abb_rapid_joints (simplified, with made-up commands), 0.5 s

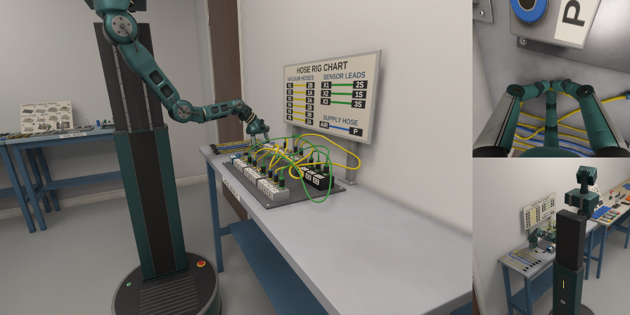R joints -100 25 71 -24 -53 -143, 23 533 901, 0 15 -99, -31 -94 -15, 5, tips 0 -12 152, 9 5 151, -8 5 151. Torso joints 789. Base. Camera 1078 65 1230, -91 30 -30, 33 94 -6
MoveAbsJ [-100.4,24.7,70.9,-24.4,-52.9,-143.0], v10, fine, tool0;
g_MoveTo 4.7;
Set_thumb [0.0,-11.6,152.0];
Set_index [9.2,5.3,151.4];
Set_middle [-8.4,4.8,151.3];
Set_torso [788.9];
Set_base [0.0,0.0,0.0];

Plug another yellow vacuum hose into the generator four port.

MoveAbsJ [-100.6,28.2,64.6,-25.6,-50.4,-141.2], v60, fine, tool0;
g_MoveTo 0.0;
Set_thumb [0.0,2.7,144.2];
Set_index [-8.8,-4.7,140.4];
Set_middle [9.2,-5.7,139.4];
Set_base [0.1,0.0,0.0];
